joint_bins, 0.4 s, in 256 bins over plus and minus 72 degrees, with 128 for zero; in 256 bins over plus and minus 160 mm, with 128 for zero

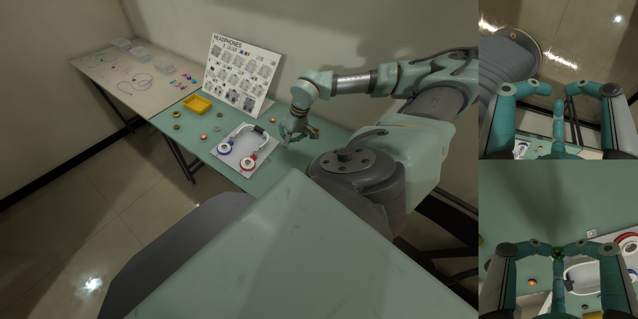R joints 52 99 -70 126 -122 86 134, 271 -483 84, 0 -1 -100, 64 77 -1, 18, tips 0 -17 132, 15 8 132, -14 8 132. L joints 74 80 -60 134 -128 128 74, 314 369 200, 0 0 -100, 42 91 0, 22, tips 0 19 133, 17 -10 132, -17 -9 133. Torso joints 361. Base. Head -41 55. Camera 77 -48 584, 43 -37 -82, -66 -75 0

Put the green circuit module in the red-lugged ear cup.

131 98 133 138 107 154 147 5 128 128 128 128 128 128 128 128 128 128 128 128 128 128 128 128 40 128 128 128 128 128 128 128 128 128 128 128 128 128 128 128
